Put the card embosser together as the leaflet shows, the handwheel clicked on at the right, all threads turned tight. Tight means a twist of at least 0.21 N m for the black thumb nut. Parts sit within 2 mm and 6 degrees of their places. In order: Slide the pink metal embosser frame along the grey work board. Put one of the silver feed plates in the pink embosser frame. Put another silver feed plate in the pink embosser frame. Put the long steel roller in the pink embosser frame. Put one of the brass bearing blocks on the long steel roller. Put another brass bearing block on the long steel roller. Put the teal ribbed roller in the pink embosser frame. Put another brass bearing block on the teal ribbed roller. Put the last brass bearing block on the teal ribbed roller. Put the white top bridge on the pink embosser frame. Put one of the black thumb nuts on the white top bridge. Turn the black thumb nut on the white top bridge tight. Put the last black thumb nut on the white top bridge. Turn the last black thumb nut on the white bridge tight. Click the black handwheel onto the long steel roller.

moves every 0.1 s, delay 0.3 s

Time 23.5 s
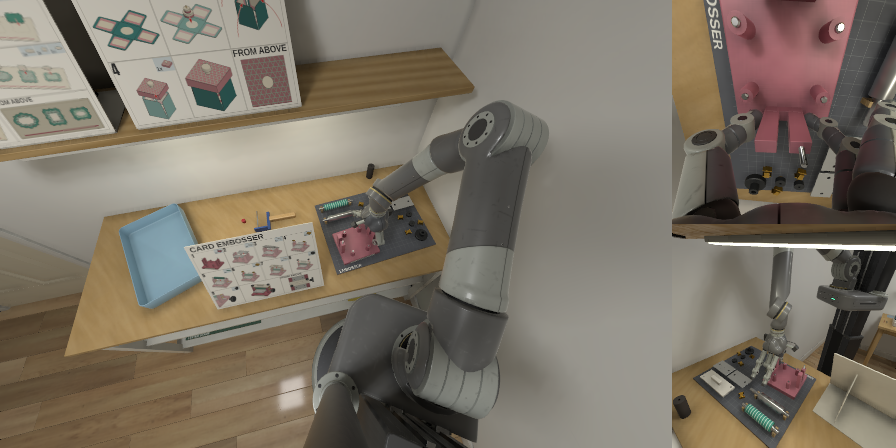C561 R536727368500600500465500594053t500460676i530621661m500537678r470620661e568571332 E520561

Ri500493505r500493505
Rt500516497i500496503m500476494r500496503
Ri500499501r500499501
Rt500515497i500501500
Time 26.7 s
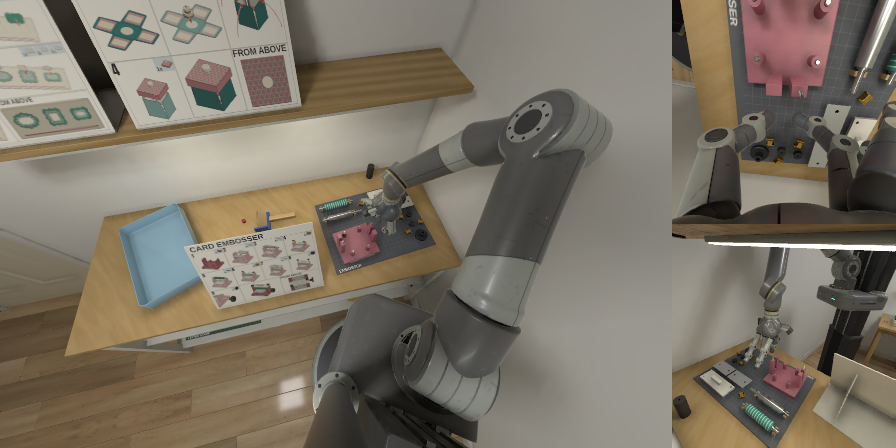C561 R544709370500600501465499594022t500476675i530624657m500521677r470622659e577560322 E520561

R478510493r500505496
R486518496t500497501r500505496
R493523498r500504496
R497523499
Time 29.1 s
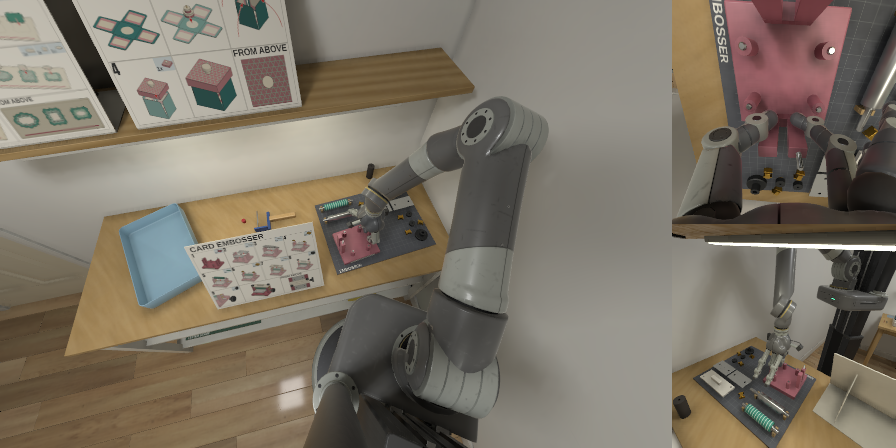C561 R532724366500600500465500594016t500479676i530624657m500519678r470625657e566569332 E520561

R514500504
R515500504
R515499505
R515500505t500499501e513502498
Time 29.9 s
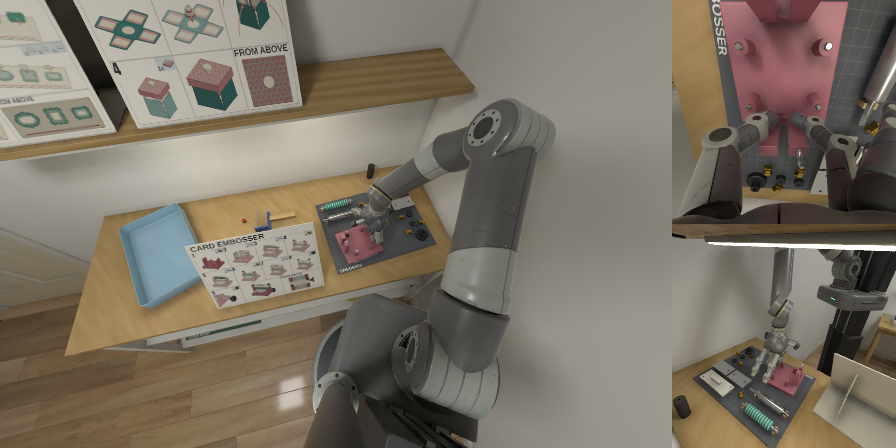C561 R536725367500600500465500594016t500480676i530624657m500519678r470625657e570570331 E520561

R514500505t500499500m500499501
R514500504
R514500504
R514500504m500499500
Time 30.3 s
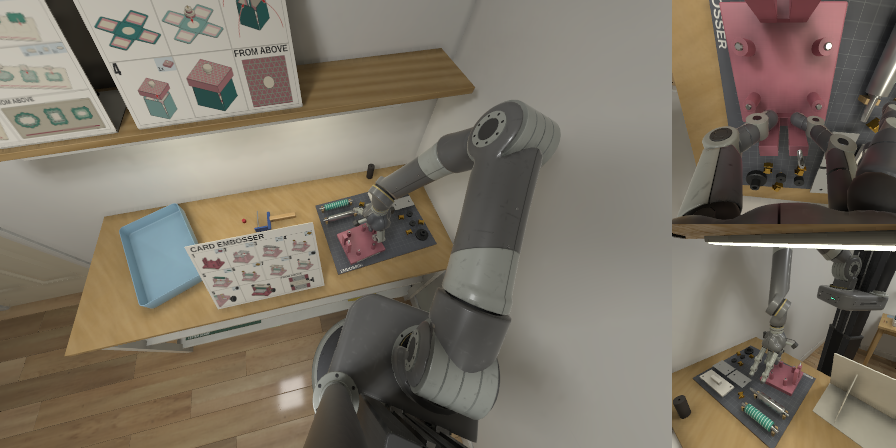C561 R538725368500600500465500594016t500479676i530624657m500519678r470625657e572570331 E520561

hold
hold
Rm500499499
R511500503
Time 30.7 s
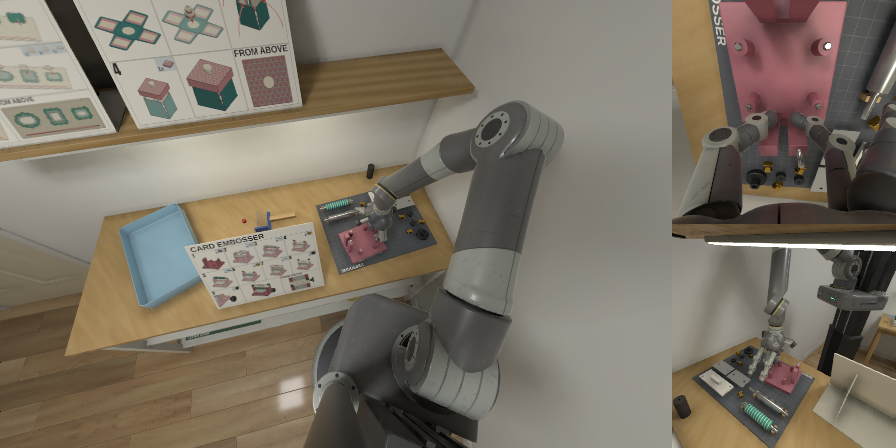C561 R539725369500600500465500594016t500479676i530624657m500519679r470625657e573570331 E520561

R513500503
R515500504
R516500504
R516500504
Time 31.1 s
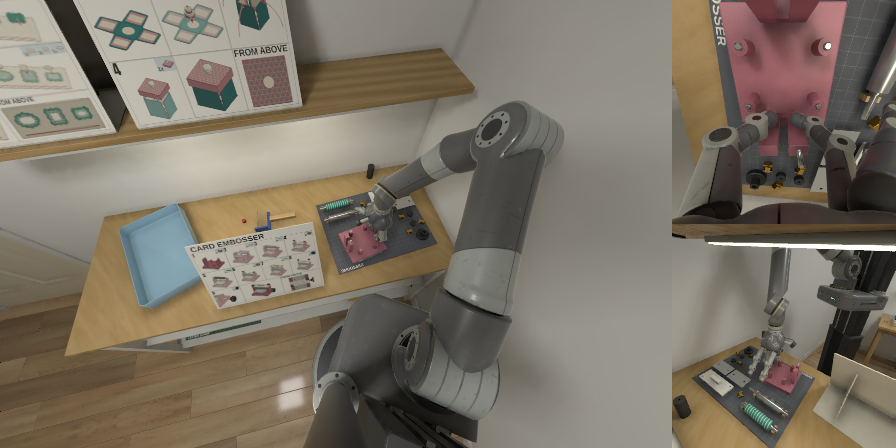C561 R540725369500600500465500594016t500479676i530624657m500519678r470625657e574571331 E520561

R515500504
R513500504
hold
hold
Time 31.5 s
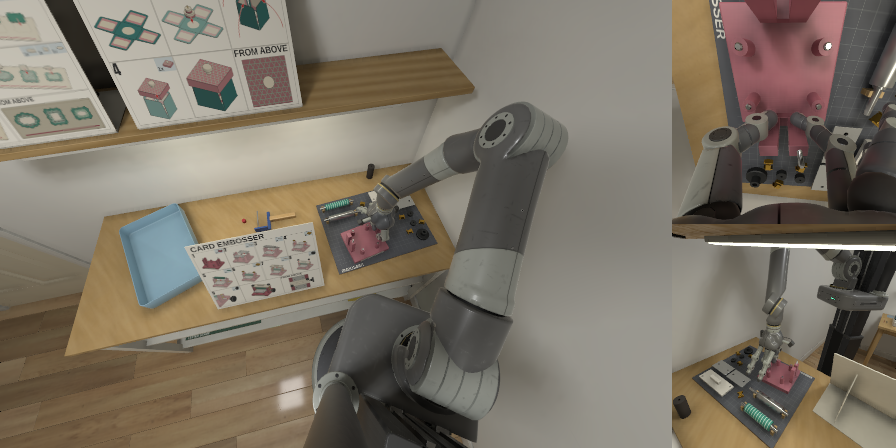C561 R542725369500600500465500594016t500479676i530624657m500519678r470625657e575571330 E520561

R506500502
R503499500
R498497498t500500499
R494493497t500496499m500503499
R494484498500499500500t500486499m500513499
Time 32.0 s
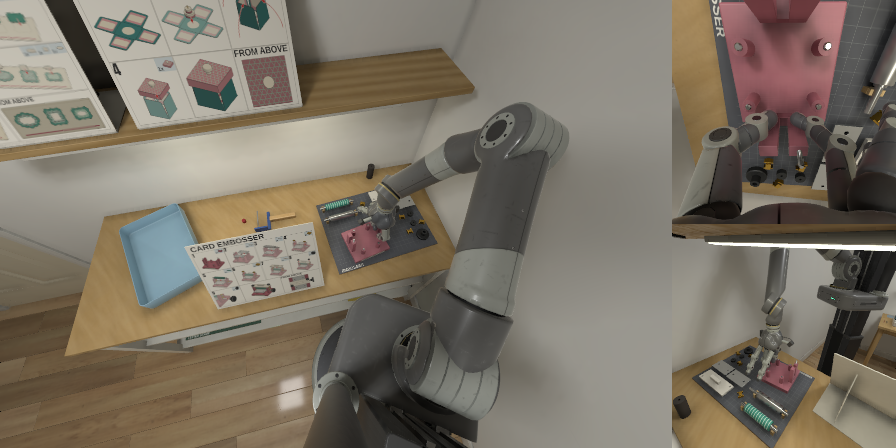C561 R542725369500600500465500594016t500479676i530624657m500519678r470625657e574571330 E520561

R496476498500498500500t500479500m500521500
R499469499500496500500t500474501m500526501
R499466500500494500500t500473501m500527501
R500469500499494500500t500472500m500528500
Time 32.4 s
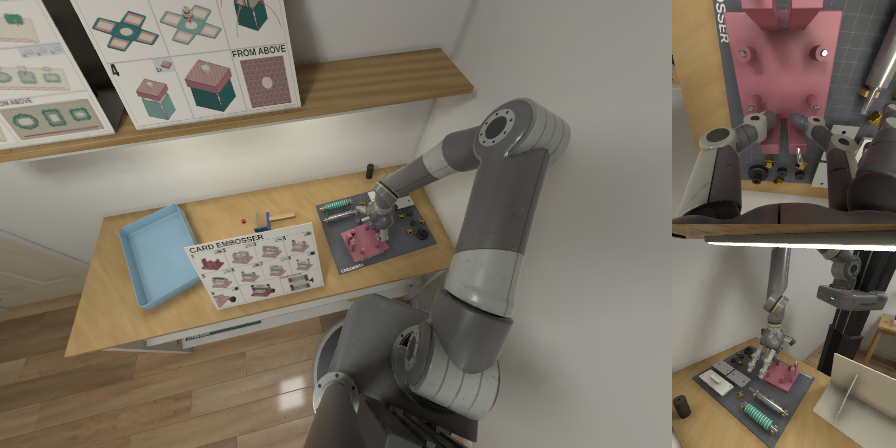C561 R540721368500600500465500594023t500475675i530624657m500522677r470625657e573568329 E520561

R501475500499495500500t500478500m500521500
R501487500
hold
hold
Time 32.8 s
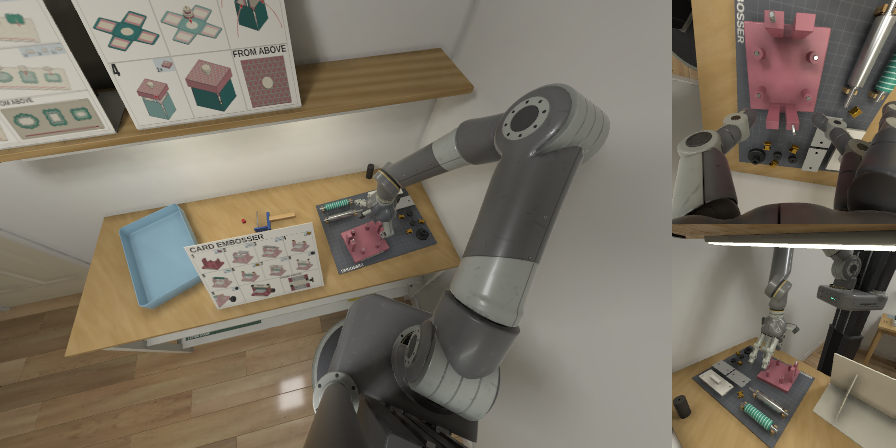C561 R539707368500600500458500591084t500446677i530624657m500554679r470625657e575558322 E520561

hold
R500500499
hold
R504502504500496500500e507506501
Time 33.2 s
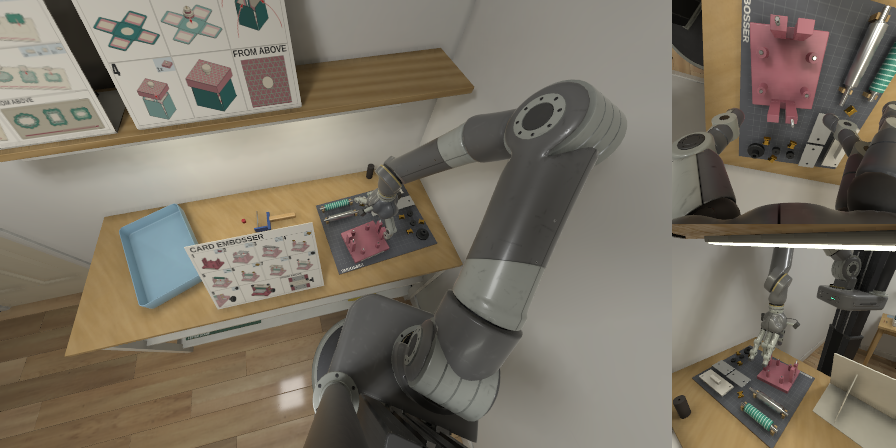C561 R540704368500600500456500590110t500433676i530624657m500566679r470625657e576556320 E520561

R511505513499489499500
R519509523497481498500
R527513532496473498500
R532516538497468497500
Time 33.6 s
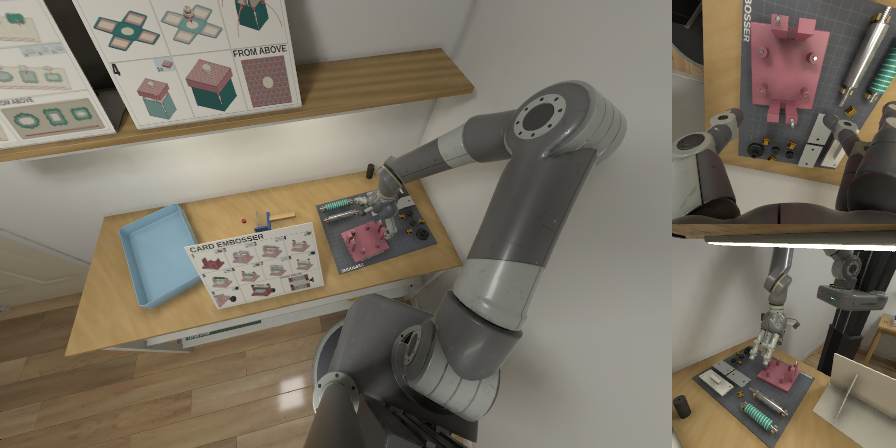C561 R541704369501600500451501587110t500432676i530624657m500566679r470625657e578559321 E520561

R535517541497466495500
R535517541498464494500
R534518542499464494500
R535518541499464494500
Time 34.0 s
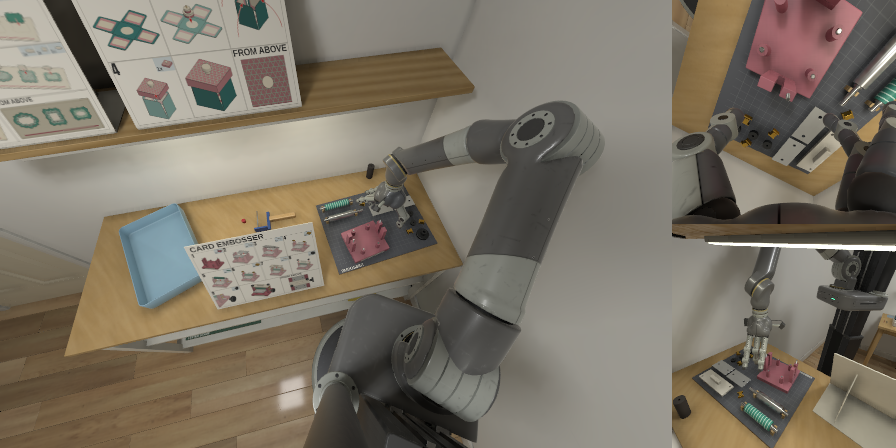C561 R551709382504600496424506564110t500432676i530624657m500566679r470625657e582569325 E520561

R535517541500464494500e502531511
R532516538502467494500
R527515531502473495500
R518512522502481496500
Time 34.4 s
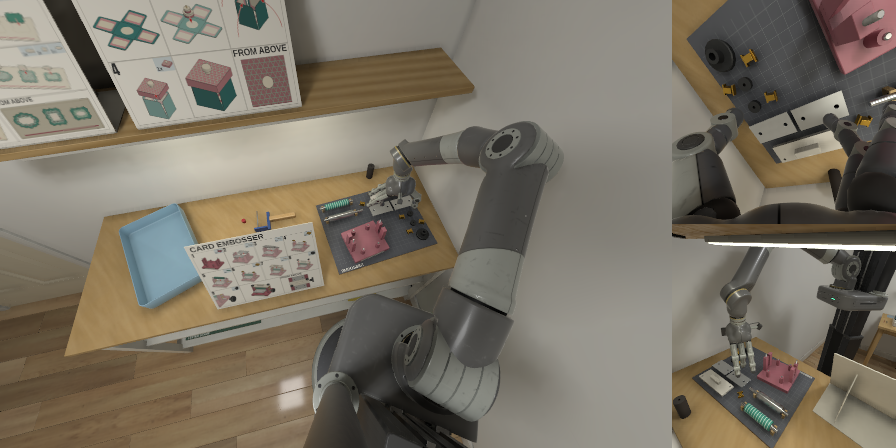C561 R567717400514599497402515515110t500432676i530624657m500566679r470625657e583583333 E520561

R510509512502489498500
R504505506502495499500
hold
hold
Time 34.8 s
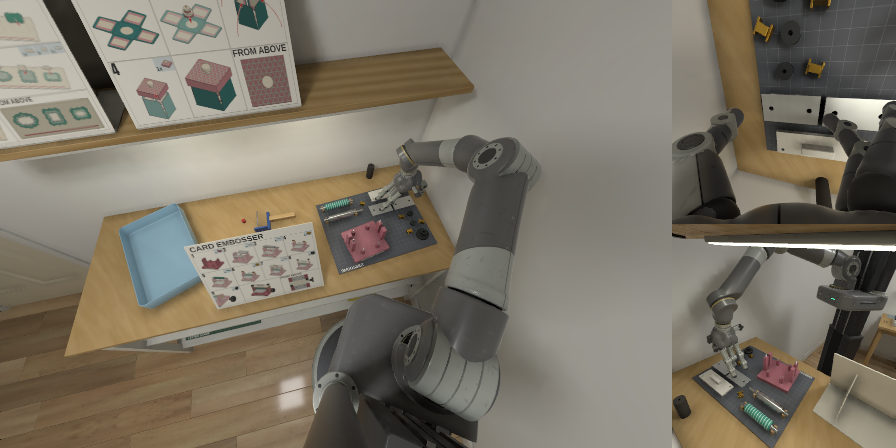C561 R579724413521598504406521475110t500432676i530624657m500566679r470625657e583594336 E520561

R500500500
hold
hold
hold
